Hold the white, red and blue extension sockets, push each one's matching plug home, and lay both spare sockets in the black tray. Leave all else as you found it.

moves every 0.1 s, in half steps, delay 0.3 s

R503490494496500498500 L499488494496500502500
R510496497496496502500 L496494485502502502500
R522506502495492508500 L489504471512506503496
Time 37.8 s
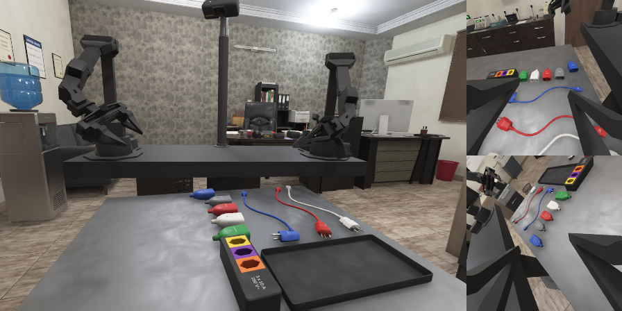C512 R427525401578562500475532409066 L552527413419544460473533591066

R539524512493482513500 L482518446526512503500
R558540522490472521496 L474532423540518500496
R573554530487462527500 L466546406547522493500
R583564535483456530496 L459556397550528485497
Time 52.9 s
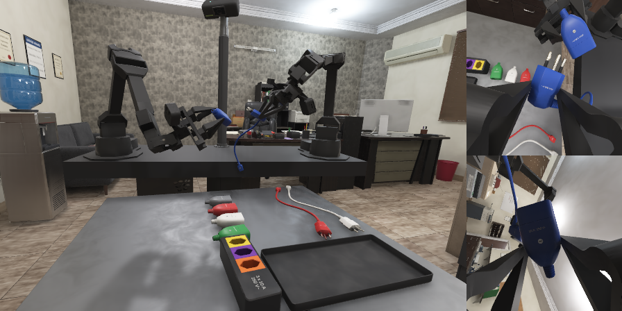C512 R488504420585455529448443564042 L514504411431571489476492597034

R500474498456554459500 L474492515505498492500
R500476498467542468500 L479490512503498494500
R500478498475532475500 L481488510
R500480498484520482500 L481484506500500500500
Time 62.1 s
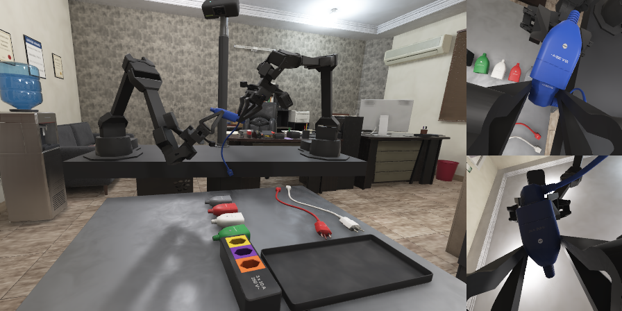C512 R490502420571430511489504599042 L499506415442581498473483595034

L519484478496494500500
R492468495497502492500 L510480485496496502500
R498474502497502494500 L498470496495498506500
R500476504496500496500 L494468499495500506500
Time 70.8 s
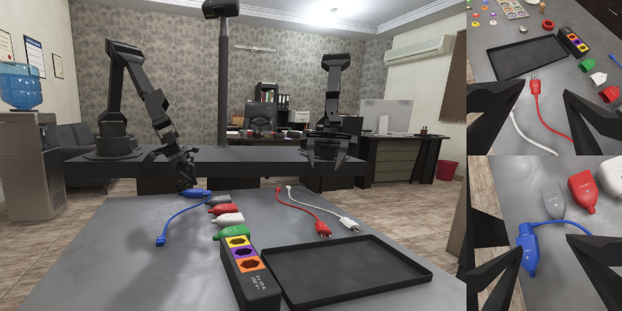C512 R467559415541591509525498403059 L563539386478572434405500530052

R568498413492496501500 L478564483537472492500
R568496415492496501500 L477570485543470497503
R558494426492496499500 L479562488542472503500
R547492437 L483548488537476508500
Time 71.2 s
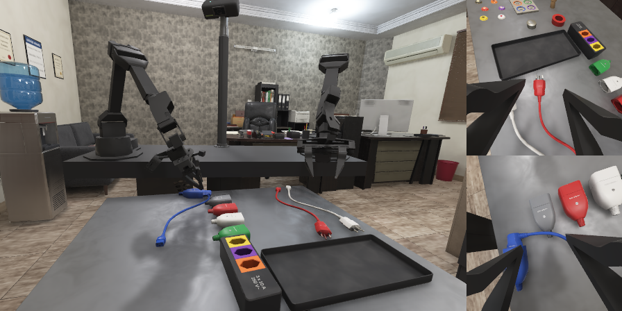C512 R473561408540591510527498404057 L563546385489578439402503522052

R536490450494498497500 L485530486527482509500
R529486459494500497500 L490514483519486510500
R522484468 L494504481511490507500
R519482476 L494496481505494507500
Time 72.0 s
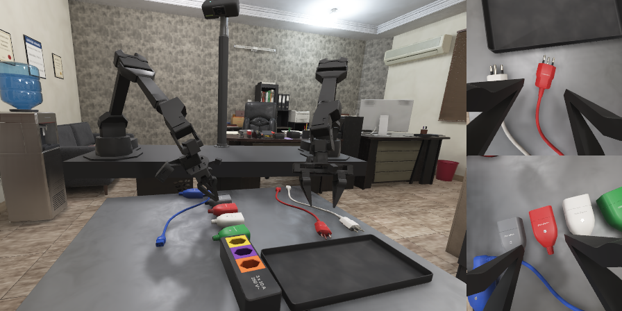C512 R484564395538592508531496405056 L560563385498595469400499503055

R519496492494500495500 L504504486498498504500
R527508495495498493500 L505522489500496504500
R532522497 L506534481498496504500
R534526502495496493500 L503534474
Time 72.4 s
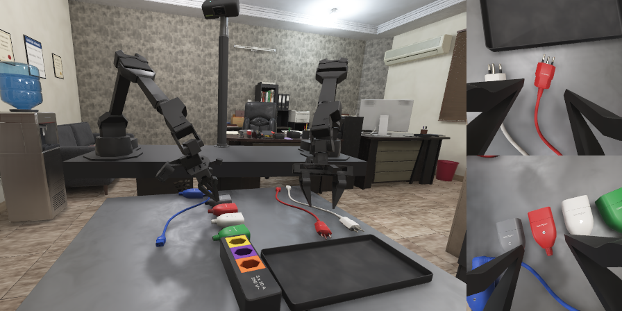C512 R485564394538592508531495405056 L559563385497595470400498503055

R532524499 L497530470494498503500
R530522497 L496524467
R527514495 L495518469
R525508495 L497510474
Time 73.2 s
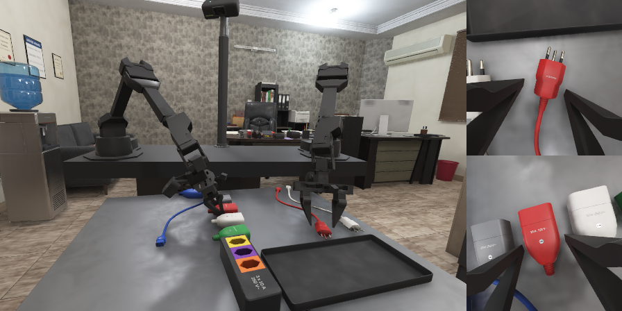C512 R489575395538592507531494405056 L560576382497596471400497502055

hold
R517480494494498495460 L496486481494500501460
R517480494494498495460 L496486481494500503460
R517480494496498496460 L494486483494500503460
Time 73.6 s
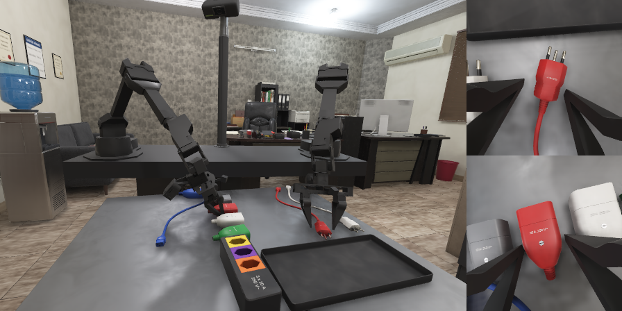C512 R489576395538592507531494405056 L560577382497595470400497501055

R517480494496500496490 L492486485496500504490
R517480494496500496490 L493486487496500502490
R515480494497500494490 L493486487496500502490
hold
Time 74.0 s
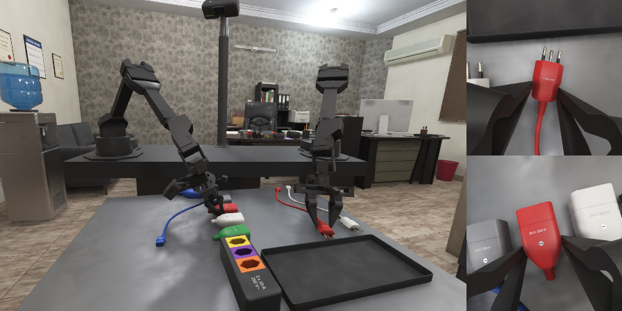C512 R489576395538592507532494405043 L561577381497595470400497501031

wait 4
R507460489496500496500 L493458491
R504436486496502496500 L492430495492502503500
R498410484497504492500 L494392499477508504500
R494380483497510488500 L492356501459518506500
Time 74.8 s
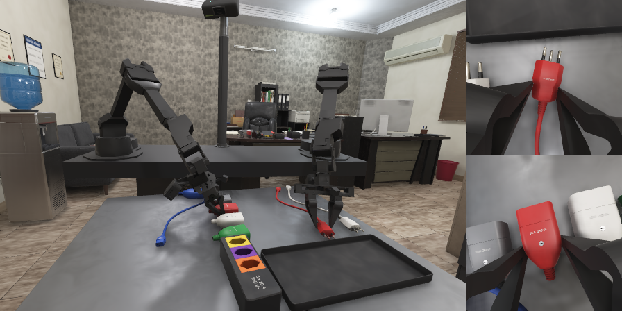C512 R489576395539592506531493405043 L561577381497595470400497501031

R491362487498514482500 L494338503443526508500
R492354497498518478500 L491328511436534513500
R498354520499516476500 L476322521433546523500
R506356541499512474500 L454322533436558529500
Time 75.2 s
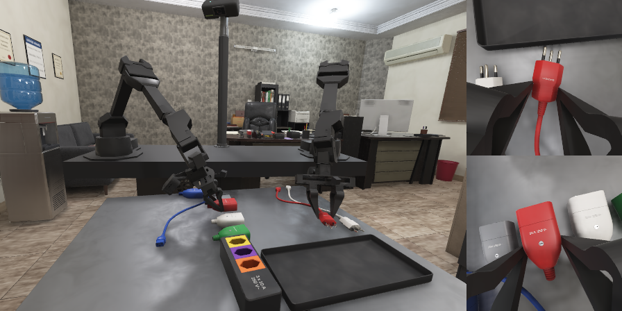C512 R488571395539592507531494405043 L562568382497593464400498503031

R508360555501508474500 L437336541446562532500
R511362564501504474500 L426358548459564530500
R509364565499502474500 L412366549469566527500
R507364563499502474500 L396370553474574519500
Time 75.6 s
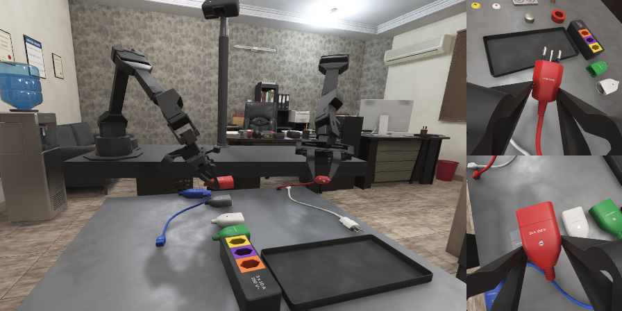C512 R486554397547588505522493403043 L559544385479576439403493525031

R507366561497502474500 L387374562479580512500
R508370559497502472500 L382374564483582506500
R508380555497502474500 L382380566486582498500
R507390549499502476500 L390394565489578491500
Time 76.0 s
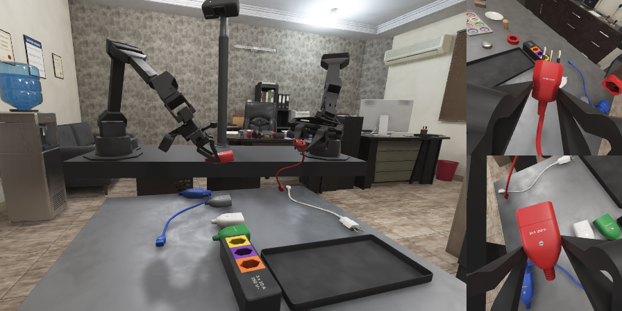C512 R486538407556582505519493402043 L546526393447560440419485556031

R506406541498500478500 L405404556488568485500
R504420535498500482500 L421414544488556481500
R503434526498500484500 L438432530488542483500
R504444521 L456446517489530487500
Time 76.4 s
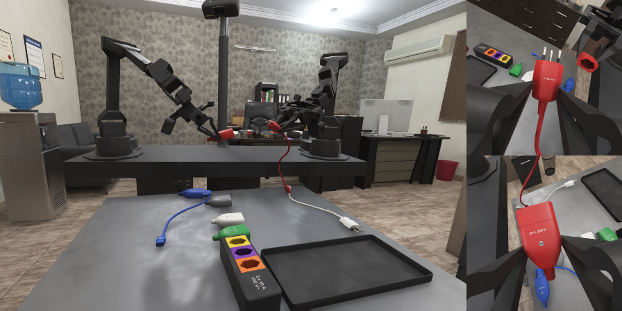C512 R486523416565576505518491402043 L529512403426557465449487585031

R505454513497500490500 L469458509491518493500
R505460509 L479464504492510497500
L486470500494506499500
hold
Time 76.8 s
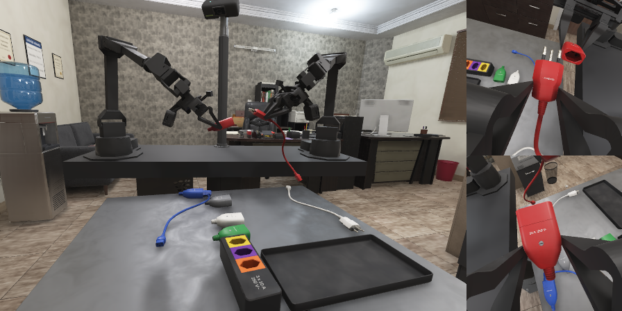C512 R487516420570572506517491402043 L519503410425564482472494596031

R504468504
L490476497
hold
hold
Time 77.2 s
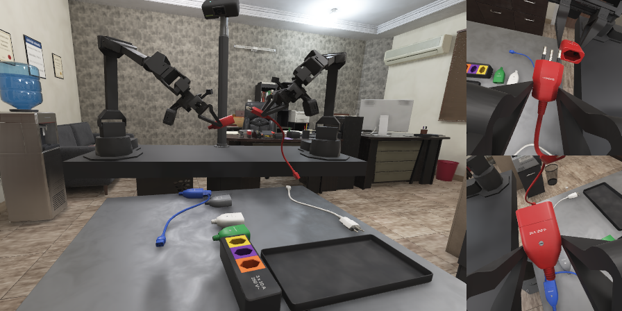C512 R487515421570571505517491402043 L517502410427566485477496597031

hold
hold
hold
hold
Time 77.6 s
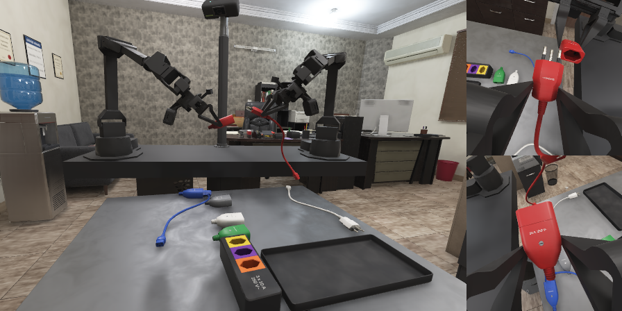C512 R487515421570571505517491402043 L517502410427567485477496597031

R506472499491486489500
R508474497485470486500
R508474497476450477500
R509474493469436468500
R509470495463426456500
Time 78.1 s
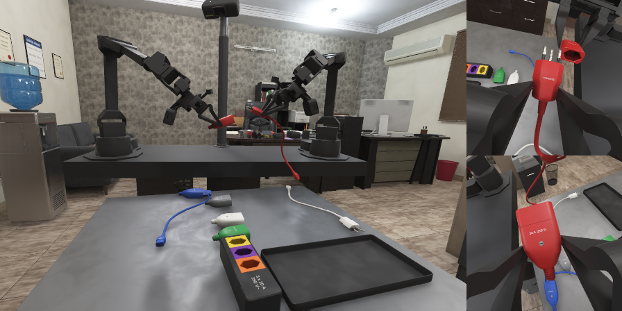C512 R487514421570571506518490402043 L517502410427567485477496597031

R510466499458422443500
R508468501457426433500
R506472505456432425500
R506470503455442417500
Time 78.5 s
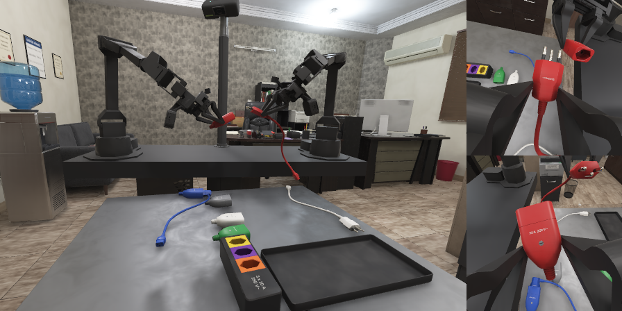C512 R487514422574564520548471417043 L517502410427567485477496597031

R506468503453452410500
R504468502450464406500
R504468500448474402500
R504468502447486400500
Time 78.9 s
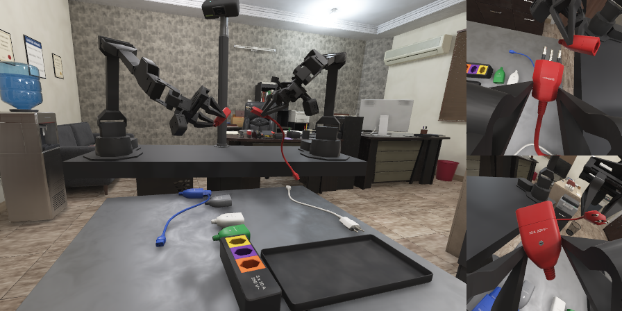C512 R487512423581542540558432454042 L517502410427567485477496597031

R506470503445496399500
R504470502444508401500
R504470500442518403500
R502470502442528407500
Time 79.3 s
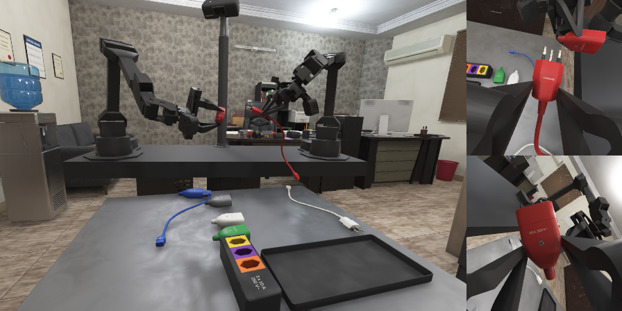C512 R488509424587511549519403489042 L517502410427567485477496597031

R502472504439536411500
R502472502439546415500
R500474502438552419500 L492480499
R500474500438558423500 L489492507498500502500
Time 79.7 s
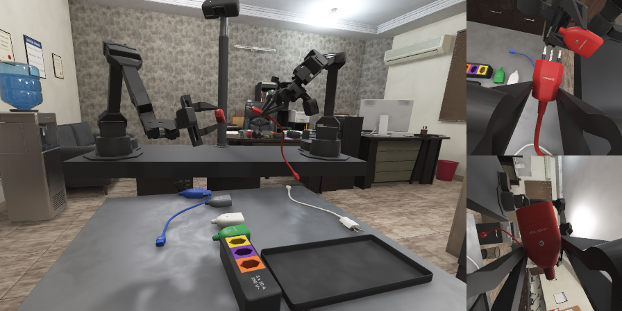C512 R489506424588481544468408523042 L517501410427567485477496597031

R498476500437564429500 L486506517498502498500
R498476500441568433500 L479518528501504494500
R498474500442568437500 L472526535501506492500
R498476500452564446500 L468524537501506492500
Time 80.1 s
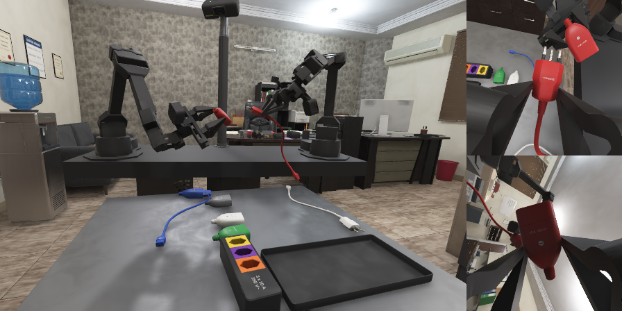C512 R489504425583455533445445563042 L517501410427566485477497597031

R500478500459556455500 L468520535499506494500
R500478500470542465500 L473514529498506496500
R500478500477532473500 L477510524
R500480500484520480500 L484506518500504498500
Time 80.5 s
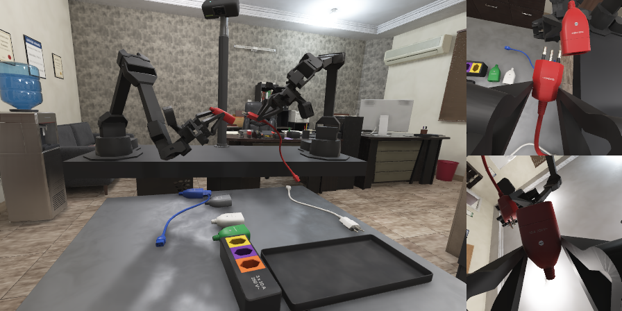C512 R489502424575438521463487592042 L514506414430570487479497598031

R500482500487514487500 L488502515
L491498511
L491496509
hold
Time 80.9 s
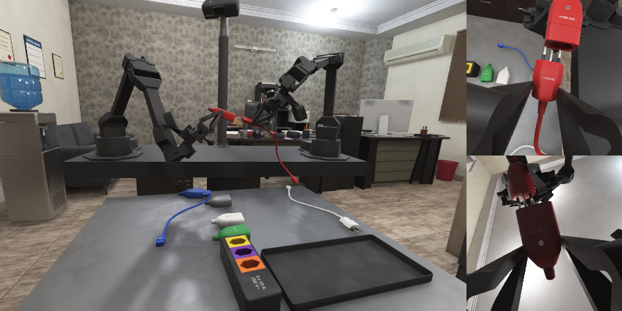C512 R488502424570430515482504598042 L510509418431572489482497598031

L494492503498500502500
L496492504
hold
hold
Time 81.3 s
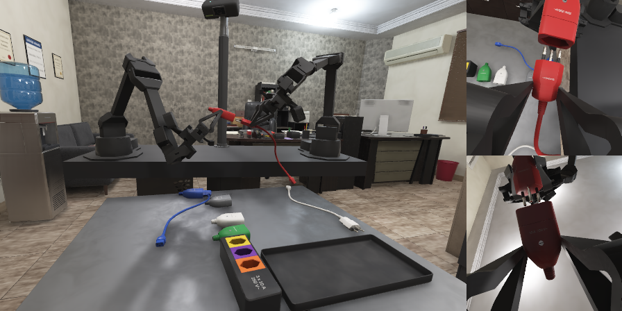C512 R488501424569429515486507599042 L510510419432572490482497598031

hold
hold
hold
hold
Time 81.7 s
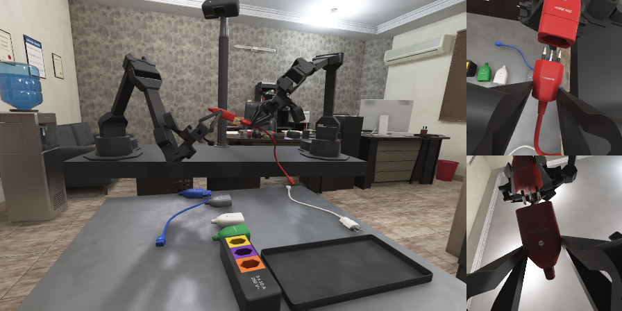C512 R488501424569429515486507599042 L510511419432572490482497598031

hold
hold
hold
hold
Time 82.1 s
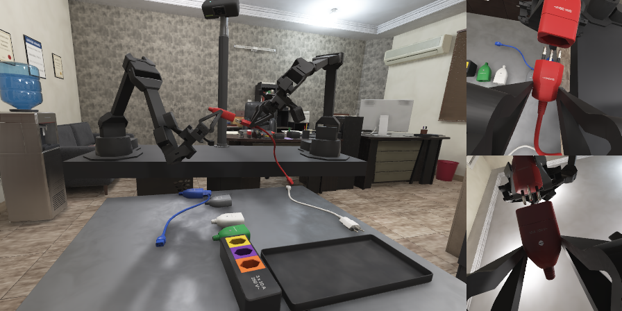C512 R488501424569429515486507599042 L510511419432573490482497598031

L484478500497500506500
R502484502 L472468497495500508500
L462464496
L458462493
L462466494
L466468494
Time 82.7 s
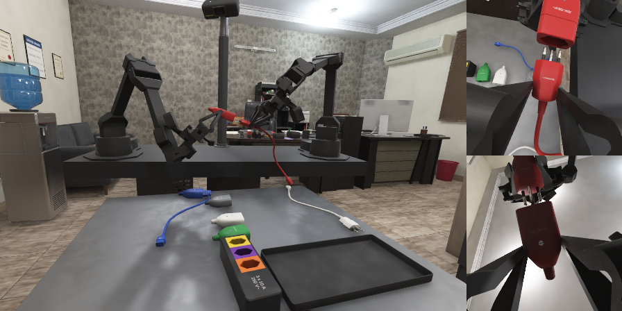C512 R488501424569429515486507599042 L509510419432572490482497598031

L470470495
L474470497497502506500
L478472498
L480472498
